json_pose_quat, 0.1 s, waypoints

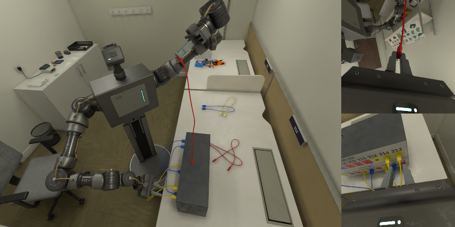R 584 -91 204, 45 59 -67, 76 -65 -6, 26. L 416 184 845, 1 -88 -47, 90 -19 38, 12. Base. Camera 925 -137 1127, -63 31 -71, 52 85 -9
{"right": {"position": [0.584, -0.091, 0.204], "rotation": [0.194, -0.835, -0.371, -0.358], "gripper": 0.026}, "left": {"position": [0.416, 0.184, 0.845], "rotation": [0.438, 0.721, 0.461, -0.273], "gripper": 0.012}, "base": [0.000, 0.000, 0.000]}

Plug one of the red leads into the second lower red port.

{"right": {"position": [0.607, -0.082, 0.238], "rotation": [0.278, -0.810, -0.383, -0.346]}, "left": {"position": [0.399, 0.177, 0.756], "rotation": [0.432, 0.841, 0.313, -0.090], "gripper": 0.000}}
